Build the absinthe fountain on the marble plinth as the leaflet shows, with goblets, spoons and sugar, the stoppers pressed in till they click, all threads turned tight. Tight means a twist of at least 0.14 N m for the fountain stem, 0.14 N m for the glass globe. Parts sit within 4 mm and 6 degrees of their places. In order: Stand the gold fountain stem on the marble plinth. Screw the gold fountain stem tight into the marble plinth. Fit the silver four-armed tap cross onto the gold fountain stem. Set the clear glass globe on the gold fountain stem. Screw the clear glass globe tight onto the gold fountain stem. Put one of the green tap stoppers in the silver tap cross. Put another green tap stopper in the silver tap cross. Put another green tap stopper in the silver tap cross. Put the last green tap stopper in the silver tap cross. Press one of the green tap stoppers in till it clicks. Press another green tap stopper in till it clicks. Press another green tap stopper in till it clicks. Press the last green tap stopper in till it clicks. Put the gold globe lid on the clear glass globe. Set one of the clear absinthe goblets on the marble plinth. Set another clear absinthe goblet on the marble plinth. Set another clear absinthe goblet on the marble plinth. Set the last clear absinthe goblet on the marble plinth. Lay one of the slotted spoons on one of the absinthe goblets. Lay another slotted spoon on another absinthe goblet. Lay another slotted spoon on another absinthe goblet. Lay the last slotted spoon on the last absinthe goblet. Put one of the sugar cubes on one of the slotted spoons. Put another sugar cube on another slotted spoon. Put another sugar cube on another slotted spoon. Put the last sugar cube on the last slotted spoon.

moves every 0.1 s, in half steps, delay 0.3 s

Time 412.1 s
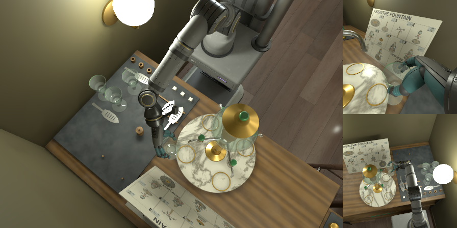C570 R497722299555582483462506408056t513507604i520578605m506575605e524644382

R549506491510500495500
R534504493
R520502496504500498500
R510506498
R503510500
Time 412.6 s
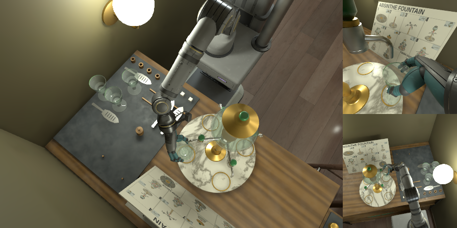C570 R509724296558581489463515408056t513507604i520578605m506575605e529643380

R498510496
R497506494497500500500
R497502497493500502500
R500500506489500503500
R502502513485500505500
